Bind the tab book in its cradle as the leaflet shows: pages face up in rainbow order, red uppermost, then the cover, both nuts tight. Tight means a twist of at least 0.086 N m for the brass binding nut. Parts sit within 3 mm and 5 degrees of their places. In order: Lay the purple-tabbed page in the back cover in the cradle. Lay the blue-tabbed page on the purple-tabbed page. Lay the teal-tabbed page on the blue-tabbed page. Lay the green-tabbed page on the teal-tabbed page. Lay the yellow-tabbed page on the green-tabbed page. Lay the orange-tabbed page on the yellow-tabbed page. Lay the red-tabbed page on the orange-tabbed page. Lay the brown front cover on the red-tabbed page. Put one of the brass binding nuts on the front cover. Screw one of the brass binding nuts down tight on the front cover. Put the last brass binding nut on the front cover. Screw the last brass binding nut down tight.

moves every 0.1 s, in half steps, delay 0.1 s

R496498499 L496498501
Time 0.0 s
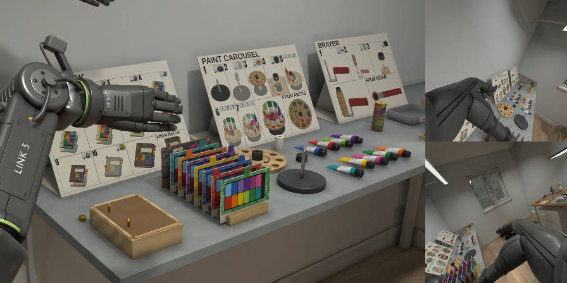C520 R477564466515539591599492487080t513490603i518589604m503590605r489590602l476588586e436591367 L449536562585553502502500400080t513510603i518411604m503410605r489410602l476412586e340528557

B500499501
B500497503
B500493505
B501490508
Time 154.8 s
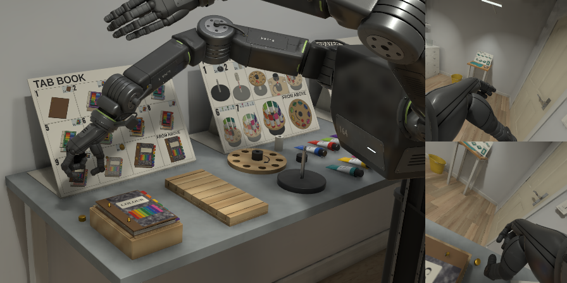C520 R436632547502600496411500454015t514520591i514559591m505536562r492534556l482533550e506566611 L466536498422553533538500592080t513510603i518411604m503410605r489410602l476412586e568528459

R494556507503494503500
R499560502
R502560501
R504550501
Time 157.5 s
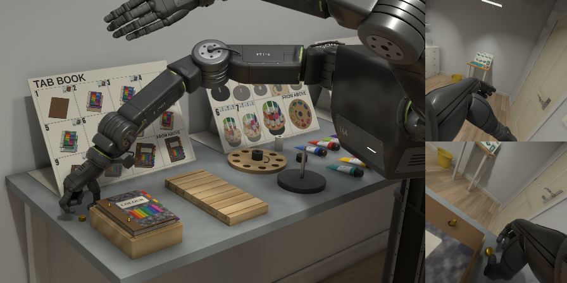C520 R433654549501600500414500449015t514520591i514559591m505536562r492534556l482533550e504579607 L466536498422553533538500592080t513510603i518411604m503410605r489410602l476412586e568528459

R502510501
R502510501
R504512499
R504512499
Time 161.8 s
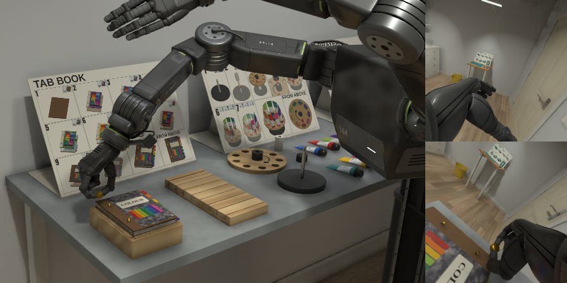C520 R447639536500600500424500435004t515527591i515549592m505537553r492535548l482534544e505569610 L466536498422553533538500592080t513510603i518411604m503410605r489410602l476412586e568528459

R582498426501470498500r499501499l500501499
R562500444501476498500
R537498469
R521500485498492499500
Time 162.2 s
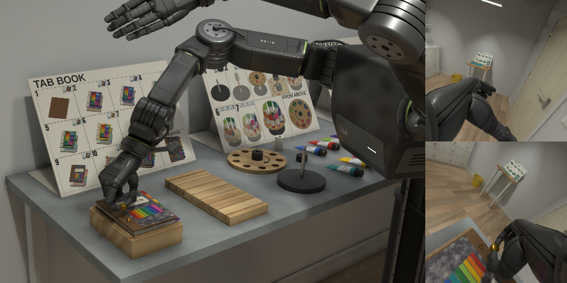C520 R460639523500600500436500423004t515527591i515549592m505537553r491536547l482535543e505566605 L466536498422553533538500592080t513510603i518411604m503410605r489410602l476412586e568527459

R510500494
hold
hold
hold
hold
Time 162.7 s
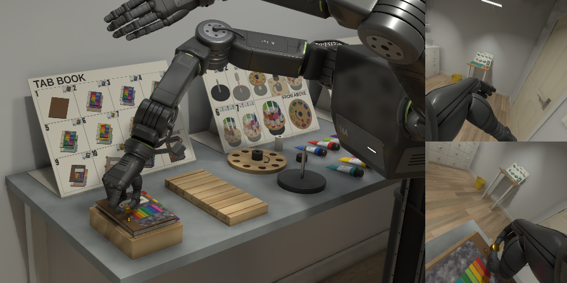C520 R461639522500600500438500421004t515527591i515549592m505537553r491536547l482535543e505567604 L466536498422553533538500592080t513510603i518411604m503410605r489410602l476412586e568527459

R506502500
R509508498
R511510497502500501500
R509512496
R507510498
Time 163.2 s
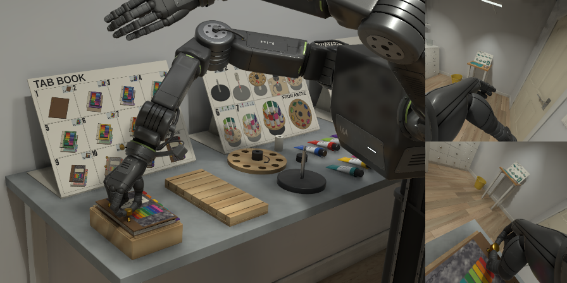C520 R462640522500600500438500422004t515527591i515549592m505537553r491536547l482535543e505567603 L466536498422553533538500592080t513510603i518411604m503410605r489410602l476412586e568527459

R504510499
R502508501
R502506501
R502504501
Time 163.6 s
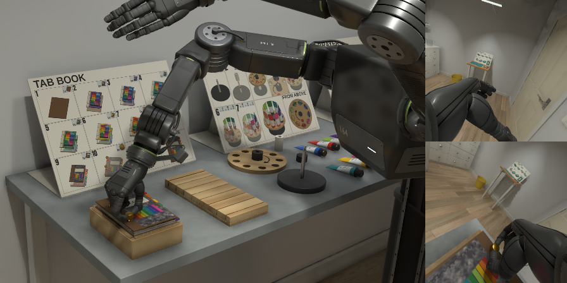C520 R463642521500600500438501422004t515527591i515549592m505537553r491536547l482535543e505568603 L466536498422553533538500592080t513510603i518411604m503410605r489410602l476412586e568527459

hold
R504500501
hold
hold
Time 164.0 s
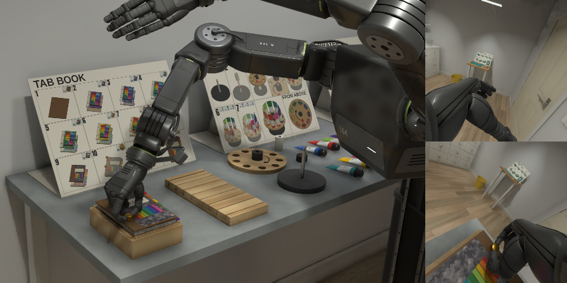C520 R463643521500600500438500422004t515527591i515549592m505537553r491536547l482535543e505568603 L466536498422553533538500592080t513510603i518411604m503410605r489410602l476412586e568527459

hold
R504500501500506500500
R504500501500530500500
R502500501500558500500
R502498501500576500500
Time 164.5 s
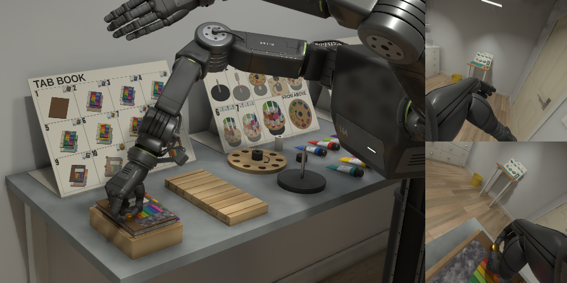C520 R463643521500600500430500428004t515527591i515549592m505537553r491536547l482535543e505568602 L466536498422553533538500592080t513510603i518411604m503410605r489410602l476412586e568527459

R503500503500584500500
R504500501502586501500
R506500502502586501500
R506500502502586501500
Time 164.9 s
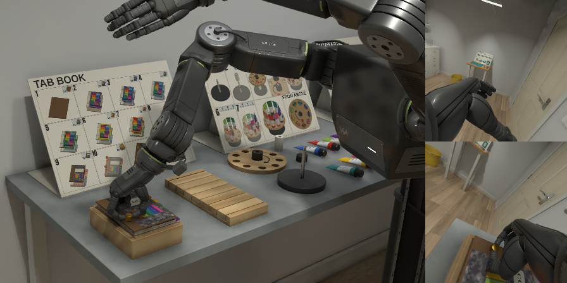C520 R463643522501600500404501471004t515527591i515549592m505537553r491536547l482535543e505567596 L466536498422553533538500592080t513510603i518411604m503410605r489410602l476412586e568527459

R504502501500582500500
R504502501500558500500
hold
hold
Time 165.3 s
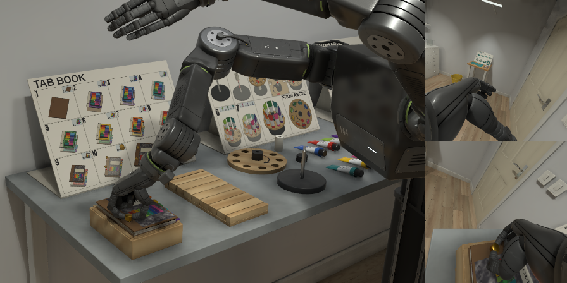C520 R463643522500600500401500512004t514526591i515549592m505537553r491536547l482535543e506568587 L466536498422553533538500592080t513510603i518411604m503410605r489410602l476412586e568527459

hold
hold
R504500501502504501500t502516491i503484489
R504500501500500500500t501506498i501494497
R504500501500466500500t500499500i499500500
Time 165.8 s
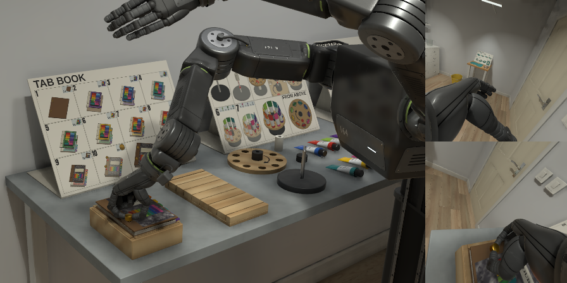C520 R463643522500600500401500516004t514527591i515549592m505537553r491536547l482535543e506568585 L466536498422553533538500592080t513510603i518411604m503410605r489410602l476412586e568528459

R502500501500424500500t500498500i499501500
R502498501500396500500t500498500i500502500e494488571
R501496502500386500500t500497500i500502500
R499496502498386499500t499495500i499506499m500500501r500500501l500499501
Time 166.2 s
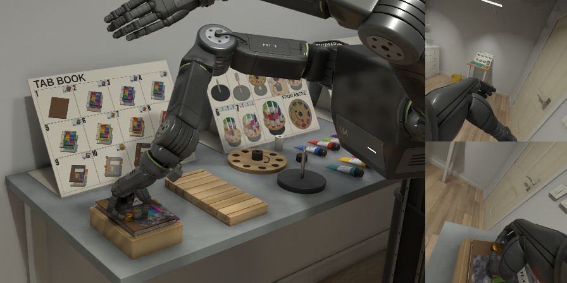C520 R463643522500600501402500481007t514525591i515552593m505537553r491536547l482535543e505567593 L466536498422553533539500592080t513510603i518411604m503410605r489410602l476412586e568528459

R498496499498390499500t500503500i500499499m500499509r500498508l501498507
R498496499498424501500t500505500i500499499
R498498499t501505500i500499500
Rt501503500i500501500
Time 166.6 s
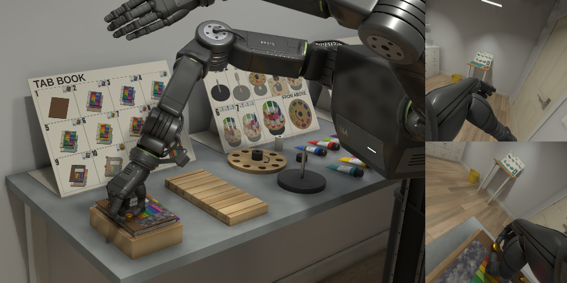C520 R463643521500600501433501426007t514525591i515553592m505536560r491534553l482533548e505567601 L466536498422553533538500592080t513510603i518411604m503410605r489410602l476412586e568528459

R502498501498506499500t500499499i500498499
R502498501501538498500t501506496i502492496m500500499r500500499l500500499
R502496501500574500500t501513492i503485492m500500497r500500498l500500498
R502496501500598500500t502519488i504481488
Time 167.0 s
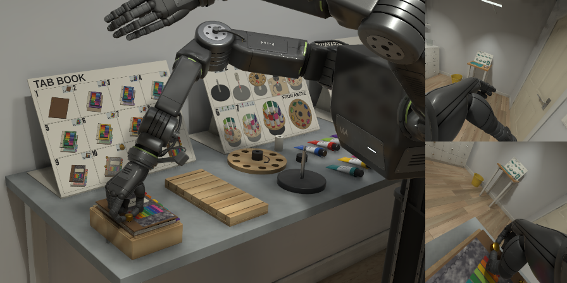C520 R463643522501600501431501427005t515527590i515552591m505536562r491534555l482533550e505567601 L466536498422553533538500592080t513510603i518411604m503410605r489410602l476412586e568528459

R504496501499608502500t502518490i503482489m500500497r500500498l501500498
R504496501499612502500t503519489m500500497r500500498l501500498
R504498499501608502500t503516491i503485491m500500498e505526425
R506500500501580502500t501506497i501494497m500500501r500501500l499500500
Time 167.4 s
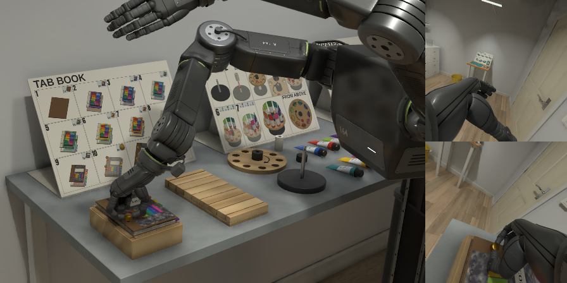C520 R463643522501600500402501481003t514528590i516551591m505536558r491534552l483533547e505566593 L466536498422553533538500592080t513510603i518411604m503410605r489410602l476412586e568528459

Rt500499499i500500499r500500501l500500501
R504500501502482501500t499498500i500501500l500500501
R502498501500432500500t500498500i500502500
R501496502500398500500t500497501i500503500
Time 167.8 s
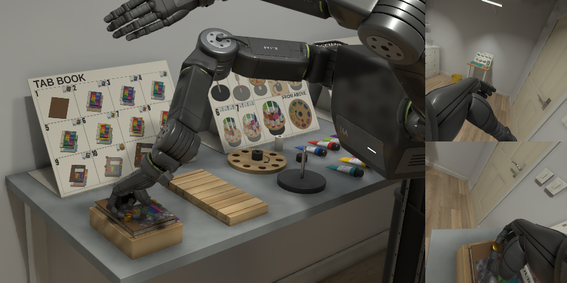C520 R463643522500600500401500511005t514526590i515552591m505536559r492534553l482533547e506569587 L466536498422553533538500592080t513510603i518411604m503410605r489410602l476412586e568528459

R501496502500386500500t500497501
R499496502498384499500t500499500
R498496499498388501500t501503500i500498500m500500504r500500503l500500503
R498496499495420503500t501505500i500496501
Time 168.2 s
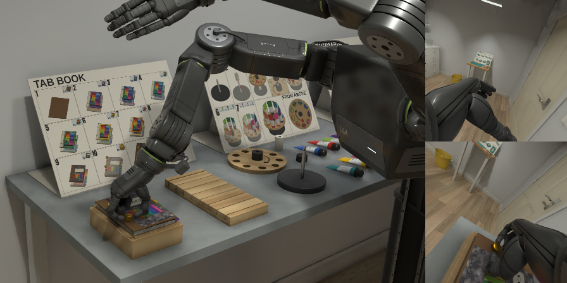C520 R463643522501600502414502449009t514523591i515555591m505536559r492534553l482533547e505568599 L466536498422553533539500592080t513510603i518411604m503410605r489410602l476412586e568528459

R500498500i499501500
R502498501498490499500t500503500i499502500
R502498501500506500500t500500498i500496498
R502498501501538498500t501507495i502488495m500500498r500500498l500500498
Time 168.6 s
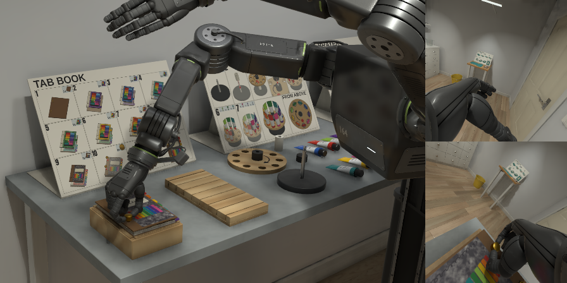C520 R463643522500600500437500423005t515527591i515555592m505536563r492534556l482533550e505569603 L466536498422553533538500592080t513510603i518411604m503410605r489410602l476412586e568528459

R500498500500572500500t501511494i503485493m500500497l501500498
R502496501500598500500t501508496i502490496r500500497
R504496501499608502500t502511495i502489495m500500497l501500498
R504498499501612502500t503513493i502488493r500500498
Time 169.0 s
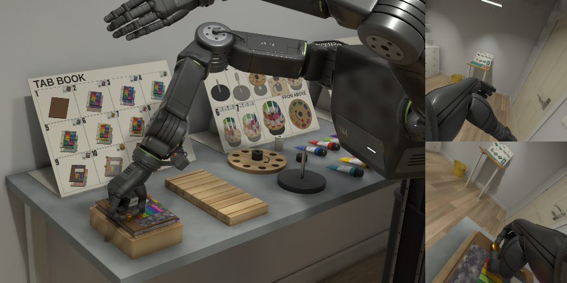C520 R463643522501600500414501450003t514527590i516551591m505536560r492534554l482533549e505567599 L466536498422553533538500592080t513510603i518411604m503410605r489410602l476412586e568528459

R506498500501608502500t502512494i501489494
R506500500501580502500t500505498i499495497m500500501r500501500
Rt501499500i497501500r500500501l500500501
R504500501502484501500t501498500i500501500
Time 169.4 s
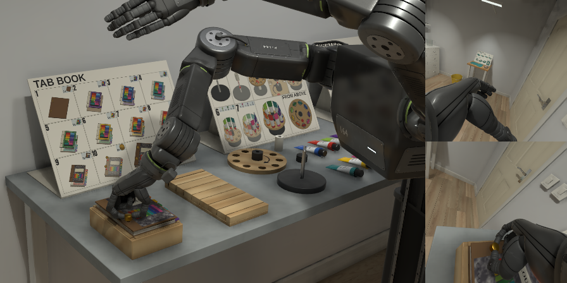C520 R463643522500600500401500510003t513528590i516551591m505536558r492534552l483533547e506569588 L466536498422553533538500592080t513510603i518411604m503410605r489410602l476412586e568528459

R504500501500432500500t501497500i500502500e495488548
R501498502500398500500t500497501i499502500
R501496502500386500500t500497500i500503500
R499496502498384499500t500499500
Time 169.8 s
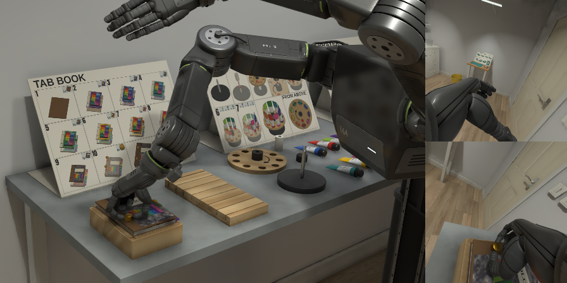C520 R463643522500600500400500491007t514525590i516553591m505536559r492533553l482533548e505568593 L466536498422553533538500592080t513510603i518411604m503410605r489410602l476412586e568528459

R498496499498388499500t501502500i500498500m500500503r500500503l500500502
R498496499496420501500t501505500i499495500
R498498499i499497500
R500498500498490501500i499501500
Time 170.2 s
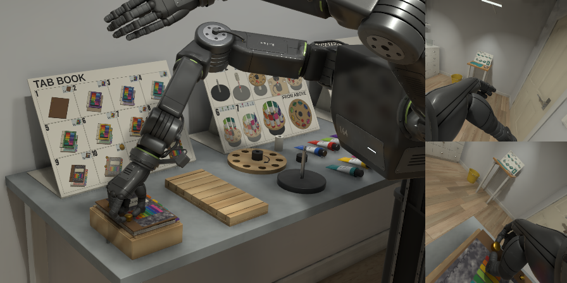C520 R463643522500600501433501426007t514525590i515554592m505536561r492533555l482533549e505568602 L466536498422553533538500592080t513510603i518411604m503410605r489410602l476412586e568528459

R502498499500504500500t500500499i501497499
R502496499501536498500t501508496i502489495m500500498r500500498l500500499
R502496501500572500500t502515491i504482489m500500497l500500498
R502496501500600500500t503519489i504481487r500500497
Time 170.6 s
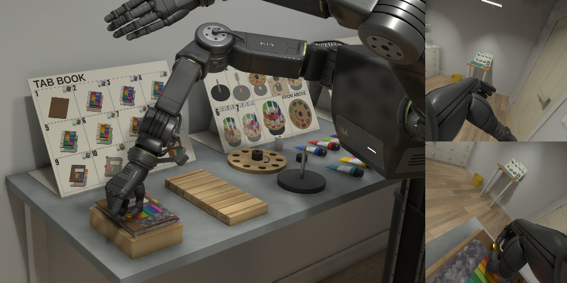C520 R463643522501600501432501427004t515527590i515551592m505536562r492533556l482533550e505568602 L466536498422553533538500592080t513510603i518411604m503410605r489410602l476412586e568528459

R504496501499610502500i504482488m500500497l501500498
R504498501501612502500t503520488i504481487r500500498l501501498
R506498502501608502500t502516491i503484490r500500498l501500499
R506500502501580502500t501506497i501493497m500500501r500500499l500500501
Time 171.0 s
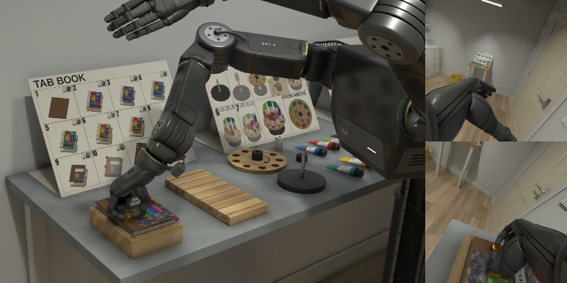C520 R463643522501600500404501473003t515528590i515551592m505536558r492533553l482533548e505567593 L466536498422553533538500592080t513510603i518411604m503410605r489410602l476412586e568528459

Rt500499500i499500500r500500501
R504500501502484501500t500498500i499501500
R504500501500432500500t500497501i499502500e495490544
R501498502500398500500t500497501i500502499
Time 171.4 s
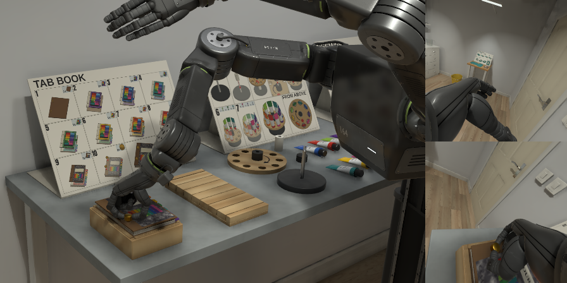C520 R463643522500600500401500512005t514526590i515552592m505536559r492533553l482533548e506568587 L466536498422553533538500592080t513510603i518411604m503410605r489410602l476412586e568528459

R501496502500386500500t500496500i500503499
R499496502500384500500t500499499i500503499
R498496499498388499500t501502500i500499500m500500504r500500503l500499502
R498496499496420501500t500505500i500496500
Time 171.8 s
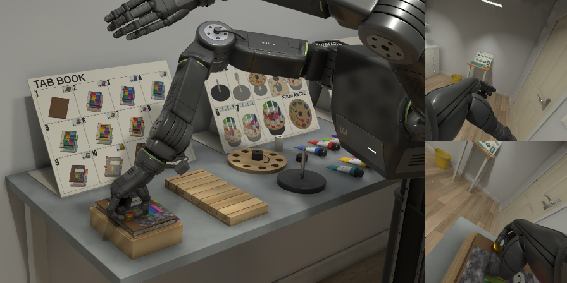C520 R463643522501600502414502449010t514523590i515555591m505536559r492533553l482533548e505566598 L466536498422553533539500592080t513510603i518411604m503410605r489410602l476412586e568528459

R498498499
Rt500503500i500495500
R502498501500504500500t500499500i500499500
R501498502500534500500t501507496i502491495m500500498r500501498l500501499
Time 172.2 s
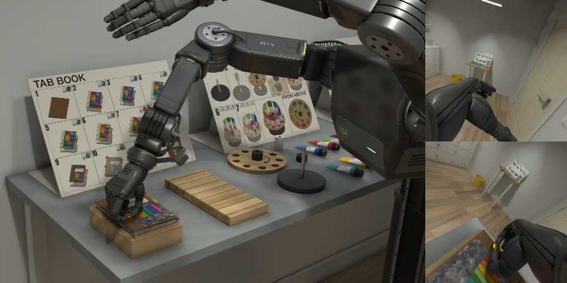C520 R463643521500600500437500423005t514527591i515552592m505536563r492533556l482532550e505568602 L466536498422553533538500592080t513510603i518411604m503410605r489410602l476412586e568528459

R501498502500570500500t502515491i503485490m500500497r500500497l501500498
R501496502500596500500t503519488i504482487
R504496499499608502500t503518489i503483488m500500497r500500498l501500498e504492437
R504496499499612502500t503520488i503481488m500500497r500500498l500500498
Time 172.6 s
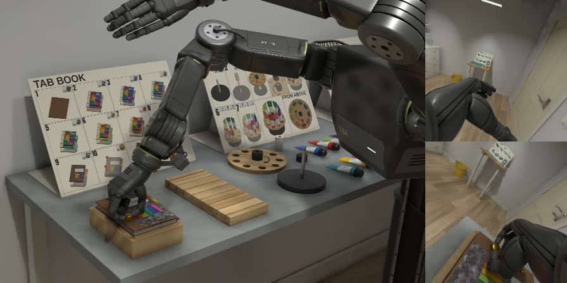C520 R463643522501600500414501448003t514527590i516551591m505536560r492533553l483533548e505566599 L466536498422553533538500592080t513510603i518411604m503410605r489410602l476412586e568528459

R504498499501610502500r500500498e505528427
R504498499501580502500m500500497r500500498l500500498
R504500501502544501500r500500498
hold
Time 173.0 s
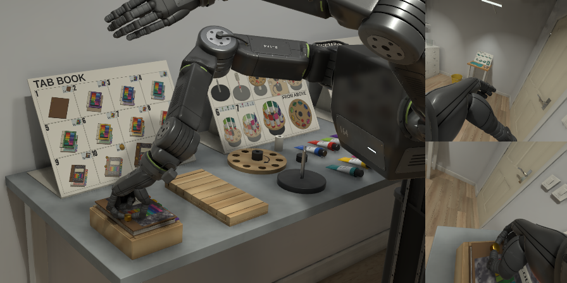C520 R463643522500600500400500509003t515528590i515551592m505536557r492533551l482533546e506568588 L466536498422553533538500592080t513510603i518411604m503410605r489410602l476412586e568528459

Rm500500498r500500498l500501498
hold
hold
Rm500501499r499501499l500501499
hold
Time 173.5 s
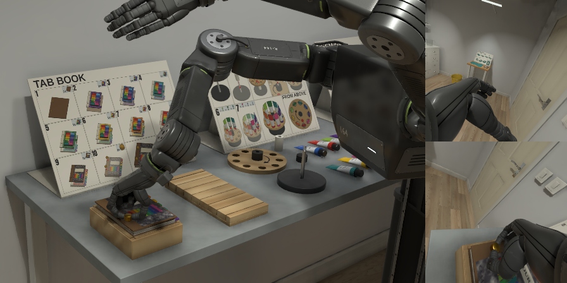C520 R463643522500600500401500516003t515528590i515551592m505537553r492534548l482534544e506569586 L466536498422553533538500592080t513510603i518411604m503410605r489410602l476412586e568528459

R501500502
hold
Rm500501499r500501499l500501499
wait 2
R501502502500504500500t502513493i503487493
R501502502500498500500t500502499i500497499
R501502504500464500500t500499500i500501500r500500501l500499500
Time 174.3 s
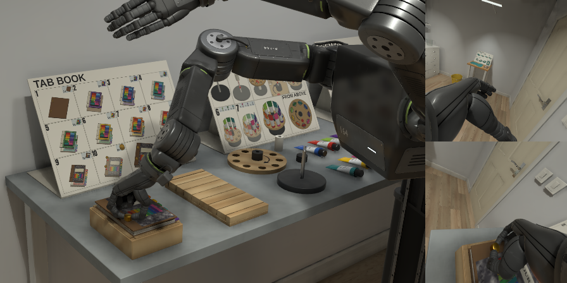C520 R463643522500600500401500516004t515528590i515551592m505538552r491535547l482535543e506569586 L466536498422553533538500592080t513510603i518411604m503410605r489410602l476412586e568528459

R501500502500424500500t500498500i500502500m500499501
R499498504498396499500t500498500i500502500
R499496502498386499500t500498500i500503500
R500496500498384499500t499496500i499504500m500500503r500500502l500500502
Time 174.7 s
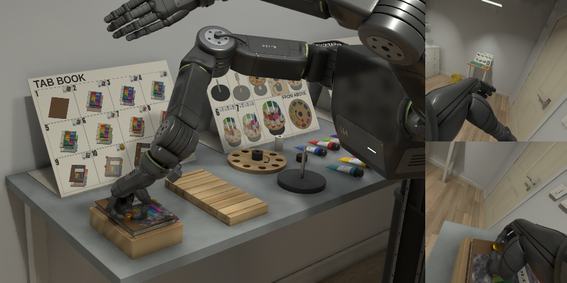C520 R463644522500600501402501481007t515525590i515553592m505538553r492535548l481535543e505568594 L466536498422553533539500592080t513510603i518411604m503410605r489410602l476412586e568528459

R501496498498390501500t500503500i500497500m500499509r500499508l501498507
R498496499495424503500t500505500r500499507
R500498500t500504500
R502498501498490499500t500503500i500501500l500500502
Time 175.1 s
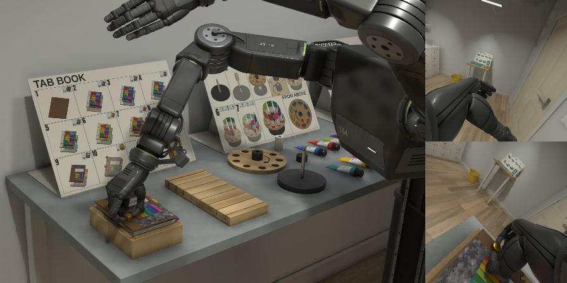C520 R463643522500600501433501426006t515526590i515553592m505536560r492534554l482533548e505569603 L466536498422553533539500592080t513510603i518411604m503410605r489410602l476412586e568528459

R502498501500508500500t500502498i501495497
R502498501501540498500t501510494i502487493m500500498r500500498l500501499
R502496501500576500500t502517490i504481488m500500497l501500498
R502496501500600500500t502518489i504482488r500500497
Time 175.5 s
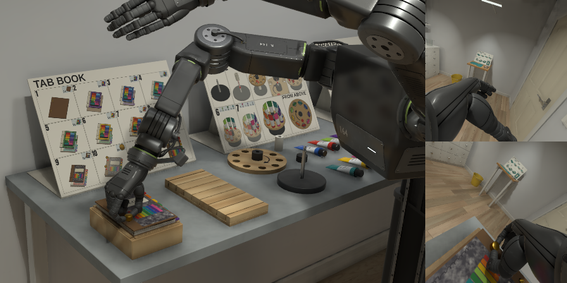C520 R462644522501600501431501428003t515528590i515551591m505536562r492534555l482533550e505569602 L466536498422553533538500592080t513510603i518411604m503410605r489410602l476412586e568528459

R504494499499610502500t502519489i504481488m500500497l501500498
R504496499501612502500r500500498l501500498e506502423
R504498499501606502500t502515492i503486492l500500499
R502500499501576502500t501505497i501495497m500500501r500501500
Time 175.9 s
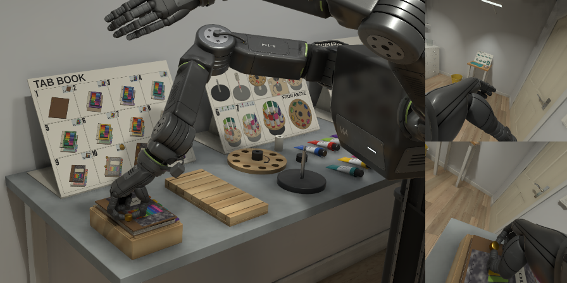C520 R463643522502600500401501483002t515528590i515549591m506536558r492534552l483533547e505568593 L466536498422553533538500592080t513510603i518411604m503410605r489410602l476412586e568528459

R502500499501536502500t500500499i500501499r500500501l500500501
R501500498501478502500t500499499i500502499
R502498501500428500500t501499500i500502500m500500501
R501496502500396500500t501498500i500502500
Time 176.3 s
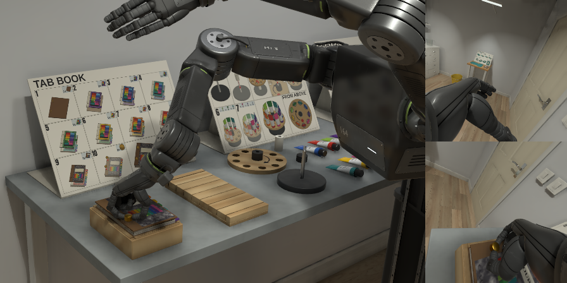C520 R463644522500600500401500511004t514526590i515551591m506536559r492534552l482533547e506569587 L466536498422553533538500592080t513510603i518411604m503410605r489410602l476412586e568528460

R499496502500386500500t500496500i499503500
R499496502498384501500i500503499
R498496499498390501500t500502500i500498500m500500503r500500503l500500502
R498496499496424501500t500504501i500496501e500506525
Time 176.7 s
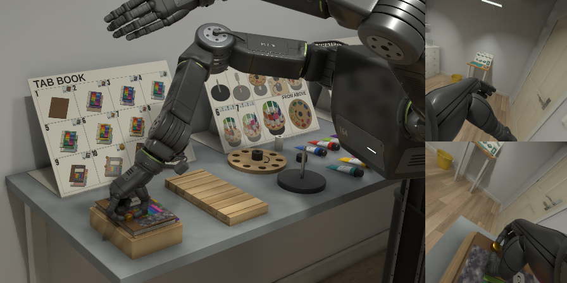C520 R463644522501600502415502448010t514523590i515554591m506536559r492534553l482533548e505568599 L466536498422553533538500592080t513510603i518411604m503410605r489410602l476412586e568528459

R500496500i500501501l500500502
R502498501498490501500t500504500i500502500
R502498499500504500500
R502498501500536500500
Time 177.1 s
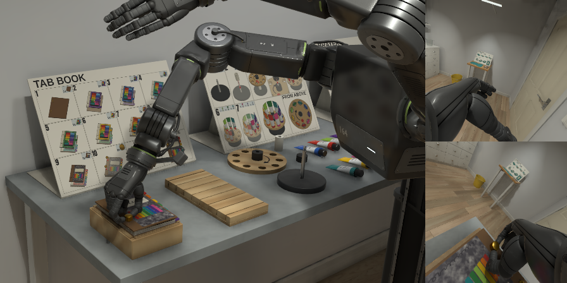C520 R462643522500600500436500423006t515527591i515554592m506536562r492534555l482533550e505568603 L466536498422553533538500592080t513510603i518411604m503410605r489410602l476412586e568528459

R502496501500572500500t500499499i500498499
R502496501500598500500t501505496i501491496m500500499r500500498l500500499
R502496499499610502500t502513493i503485492m500500497l500500498
R504498499501612502500t503519489i504482489r500500497l501500498
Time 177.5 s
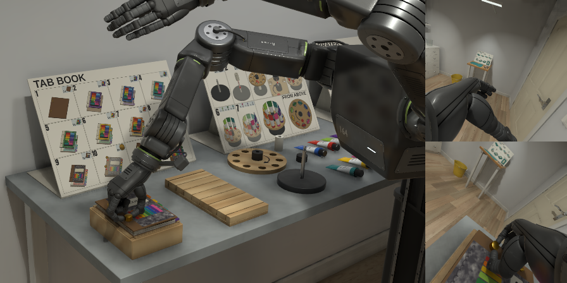C520 R463643522501600500414501449004t514527590i515552591m506536562r492534555l482533550e505566599 L466536498422553533538500592080t513510603i518411604m503410605r489410602l476412586e568528459

R504498499501608502500t503516492i503487493
R504500499501580502500t502506497i500495497m500500501r500500501l500500501
Rt501500500i500501500m500500502
R502502499500484500500t501498500i500502500
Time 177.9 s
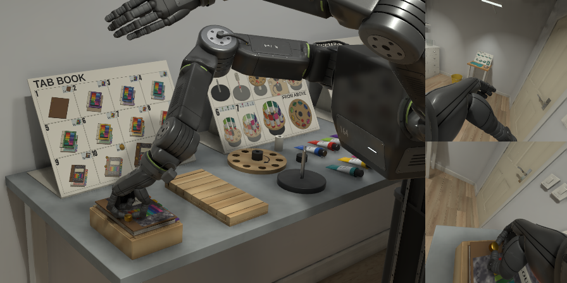C520 R463643522500600500400500510002t513528590i515550591m506536559r492534553l483533548e506568587 L467536498422553533538500592080t513510603i518411604m503410605r489410602l476412586e568528459

R500500500500432500500t501498500i499503500
R502498501500400500500t501497501i500503500
R501496502500386500500e496488569
R499496502500384500500t500499500
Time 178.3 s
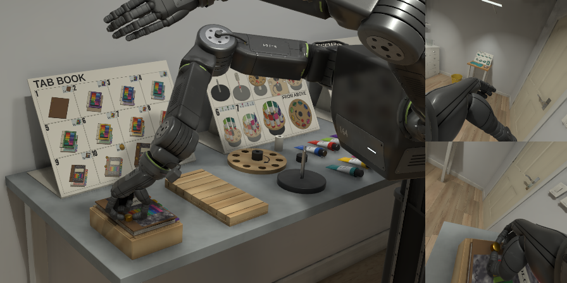C520 R463644522501600500402501482007t514525590i515553590m506536561r492534554l482533549e505567593 L466536498422553533538500592080t513510603i518411604m503410605r489410602l476412586e568528459

R498496501498388501500t501502500i500500501m500500501r500500501l500500501
R498496499496420501500t501505500i499501501
hold
R502498501498488501500
